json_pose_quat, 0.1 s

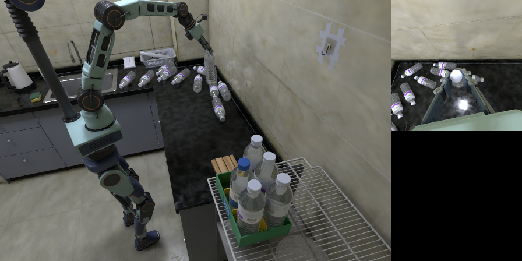R 718 16 444, 57 -4 -82, -9 -100 -2, 30. Base. Camera -54 -1030 941, 40 65 -65, 82 -57 -6
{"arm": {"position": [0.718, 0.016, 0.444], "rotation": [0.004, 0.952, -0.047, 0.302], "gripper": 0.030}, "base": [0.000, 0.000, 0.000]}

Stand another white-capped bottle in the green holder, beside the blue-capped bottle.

{"arm": {"position": [0.707, -0.038, 0.462], "rotation": [0.021, 0.949, -0.087, 0.303], "gripper": 0.025}}
